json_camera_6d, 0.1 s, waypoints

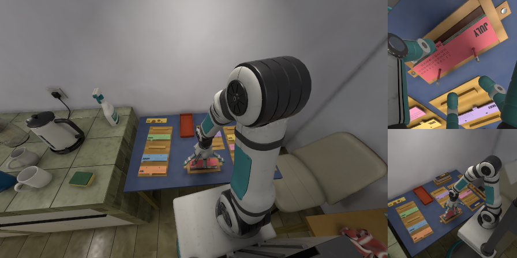R 56 174 821, 1 62 78, -7 -78 62, 80, tips 0 -48 146, 112 -36 129, 29 39 147, -28 39 147, -113 -36 129. Base. Camera 844, 0 -64 -77
{"arm": {"position": [0.056, 0.174, 0.821], "rotation": [-0.997, 0.067, -0.035, -0.074, -0.779, 0.622], "gripper": 0.080, "thumb": [0.000, -0.048, 0.146], "index": [0.112, -0.036, 0.129], "middle": [0.029, 0.039, 0.147], "ring": [-0.028, 0.039, 0.147], "little": [-0.113, -0.036, 0.129]}, "base": [0.000, 0.000, 0.000]}

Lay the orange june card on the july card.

{"arm": {"position": [-0.048, 0.180, 0.813], "rotation": [-0.997, 0.068, -0.035, -0.075, -0.777, 0.625], "gripper": 0.080, "thumb": [0.000, -0.049, 0.147], "index": [0.112, -0.036, 0.130], "middle": [0.029, 0.039, 0.147], "ring": [-0.028, 0.039, 0.147], "little": [-0.112, -0.036, 0.129]}, "base": [0.000, 0.000, 0.000]}
